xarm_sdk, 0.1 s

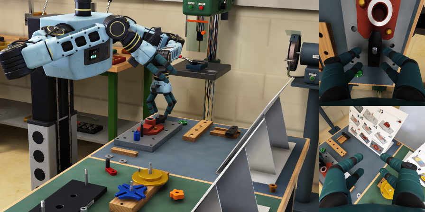R 511 -237 330, 56 49 -66, 66 -75 0, 34, tips 19 -25 131, 19 25 131, -19 25 131, -19 -26 131. L 345 114 82, 3 -2 -100, -100 -4 -3, 42, tips 19 29 131, 19 -29 131, -19 -29 131, -19 29 131. Base. Camera 1067 -1564 655, -38 88 -29, 91 41 3
right.set_servo_cartesian([511.1, -237.1, 330.3, 179.8, -48.3, 41.4])
right.set_gripper_position(255)
right.move_thumb(18.5, -24.7, 130.9)
right.move_index(18.6, 25.0, 131.3)
right.move_middle(-18.6, 25.3, 131.1)
right.move_ring(-18.6, -25.5, 131.0)
left.set_servo_cartesian([345.3, 114.1, 82.4, -178.3, -1.3, -87.6])
left.set_gripper_position(317)
left.move_thumb(18.5, 28.8, 131.0)
left.move_index(18.6, -29.1, 130.9)
left.move_middle(-18.6, -28.9, 130.5)
left.move_ring(-18.6, 28.7, 131.0)
base.move(0.0, 0.0, 0.0)

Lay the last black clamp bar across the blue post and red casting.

right.set_servo_cartesian([510.8, -236.7, 330.5, 179.6, -48.3, 41.5])
right.set_gripper_position(254)
right.move_thumb(18.5, -25.1, 130.6)
right.move_index(18.6, 24.6, 131.0)
right.move_middle(-18.6, 25.2, 131.2)
right.move_ring(-18.6, -25.4, 130.9)
left.set_servo_cartesian([381.5, 144.8, 105.7, -172.4, -11.5, -76.3])
left.set_gripper_position(322)
left.move_thumb(18.5, 28.3, 130.6)
left.move_middle(-18.6, -28.7, 130.5)
left.move_ring(-18.6, 28.7, 130.5)
